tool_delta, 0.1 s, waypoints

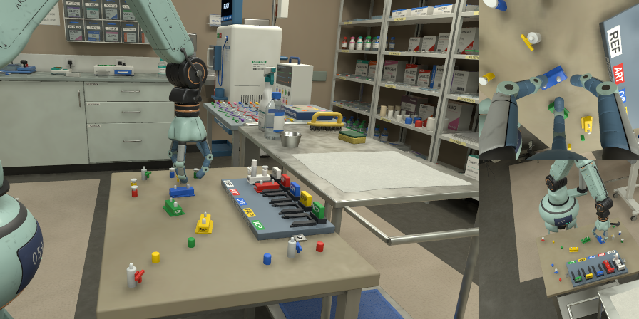R -119 318 946, 1 100 0, 76 -1 -65, 42, tips 0 -29 146, 25 15 147, -25 15 147. Base. Camera 374, 1 28 96, 100 -4 0

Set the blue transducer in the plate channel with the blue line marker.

R500500509500500500499t500500500i500500500m500500500 B499500500
